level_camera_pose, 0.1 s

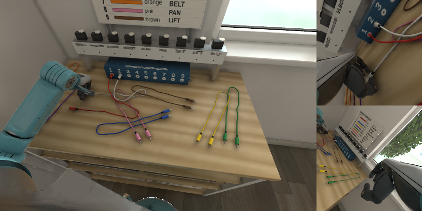R 403 197 111, -11 95 29, -24 -31 92, 10, tips 18 29 107, 18 64 108, 6 43 74. L -327 450 410, -28 96 0, -1 0 -100, 10, tips 18 -29 107, 18 -65 108, 7 -44 74. Base. Camera 451, 0 79 61, 100 0 0
R601549278489595529476469592010t500500500i500500500m500500500 L418613353472596500499500400010t500500500i500500500m500500500 B500500500

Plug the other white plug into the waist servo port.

Rm500501500 L418613353473596500499500400011
